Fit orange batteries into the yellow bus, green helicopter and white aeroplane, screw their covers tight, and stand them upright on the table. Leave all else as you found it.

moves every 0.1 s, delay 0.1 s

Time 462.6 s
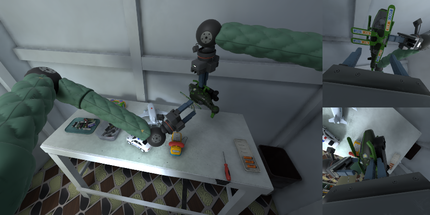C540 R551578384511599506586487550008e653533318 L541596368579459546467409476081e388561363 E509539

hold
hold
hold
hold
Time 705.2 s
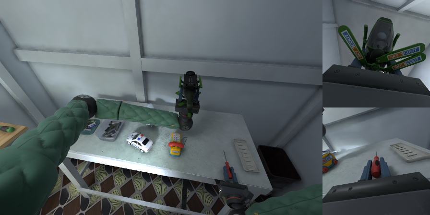C540 R586666329518500598598500482022e676592282 L533572372500400501401500516057e411596366 E509539

hold
R499498500
hold
hold
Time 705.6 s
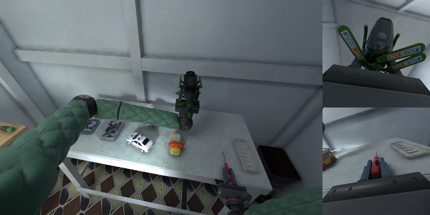C540 R586667329518500598598500482022e676592282 L533572372500400501401500516057e411596366 E509539

hold
R499498500
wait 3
R498499499
R498502499e500504498
R498504499e501508493
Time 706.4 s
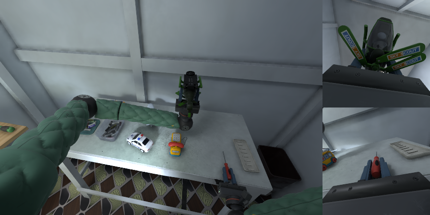C540 R586667329518500598598500482022e676593282 L533572372500400501401500516057e411596366 E509539

R498504499e502508491
R498504499e501507493
Re500504497
hold
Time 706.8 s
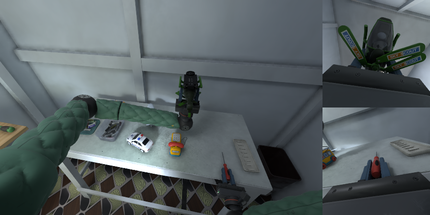C540 R585670329518500598598500482022e677596278 L533572372500400501401500516057e411596366 E509539

hold
hold
R500499499500500500520
hold
R499498499
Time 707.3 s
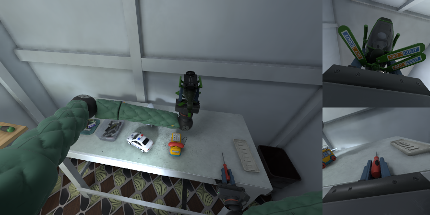C540 R586669329518500598598500482022e677596278 L533572372500400501401500516057e411596366 E509539

hold
hold
hold
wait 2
R499484500e508497484 L497500506493502503500e492517492
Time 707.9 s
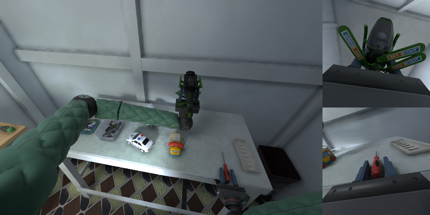C540 R586669329518500598598500482042e677596278 L533572372500400501401500516057e411596366 E509539

R499469502498500500500e518494465 L495503513484505507500e481523486
R501458511490500501500e525484452 L493508519475507511500e472514486
R504453521483500503500e525471457 L492510524469509513500e465503487
R504456526479500504500e520467468 L492511525469510513500e466496489
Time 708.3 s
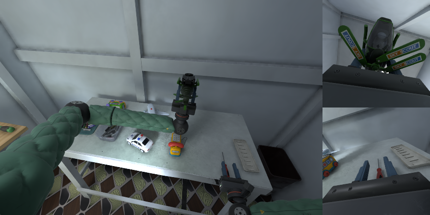C540 R587654335518514597598500482042e686589261 L531575381516407533404493527057e399601361 E509539

R504460529477500504500e514464481 L492513524471509512500e467491491
R504465528477499504500 L494513522473508512500e470489491
R504466528477500504500 L494512520473508512500e469485491
R504467524478500504500 L494512518474508511500e471480493
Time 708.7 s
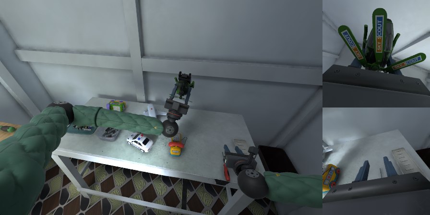C540 R589638347516547587598499482042e691573257 L529581391537433564410491542057e384596356 E509539

R505466522478500504500 L495513517474507511500e476477495
R507464522478500504500 L496514516473506511500e479476496
R509462522479500504500 L498517516472506511500e483476497
R517459519483500503500 L501522516470505511500e490473501
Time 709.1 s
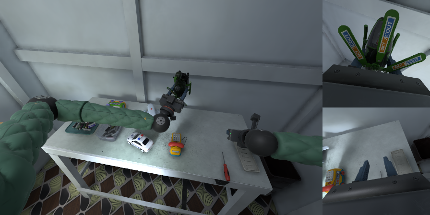C540 R592624357513572568598499482042e692558258 L528589398552469580416496554057e375586354 E509539

R526456517487500503500 L504526515467503512500e498465507
R530456515490499502500 L508528511467502513500e509462512
R530458513491499502500 L511530509467500513500e516464515
R526462512492499501500 L514533509467498513500e527464519
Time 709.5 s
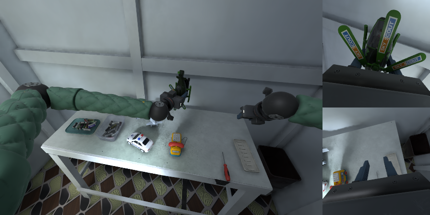C540 R605605365509583555599500484042e694548251 L532601404556519581417507555057e377571358 E509539

R520470510493500501500 L517536507467496513500e537465522
R512481506495500500500 L519539505467494513500e545471523
R505489503498500500500 L522539503466493514500e553477523
L523540500466492514500e556486521
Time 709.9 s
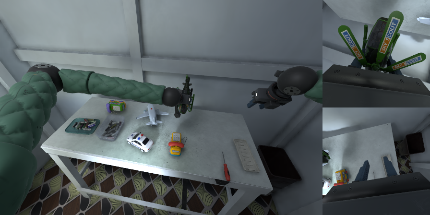C540 R611596368508587549599500484042e694545249 L540618407541566563411515543057e394557367 E509539

L525538499465491514500e563491520
L525542498465491515500
L525541498466492514500
L522542497470493512500
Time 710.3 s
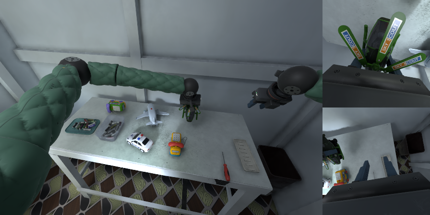C540 R611596368508587549599500484042e693545249 L551637407516596522403511523057e420558374 E509539

L515541497479495508500e547531504
L508539497487497505500e535529501
L503533498494499502500e522526499
L500524498e514519499
